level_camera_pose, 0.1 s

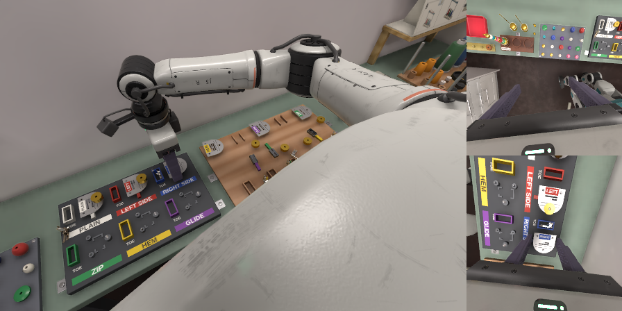R -160 484 342, 1 100 0, -49 0 87, 64. L -505 205 -144, 0 100 0, 74 0 67, 128. Base. Head -42 52. Camera 509, 0 79 61, 100 0 0
R460621336501600500451500587064 L374551214500600500574500567128 B500500500 E500500

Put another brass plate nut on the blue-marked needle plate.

R460617336501600500451500587064
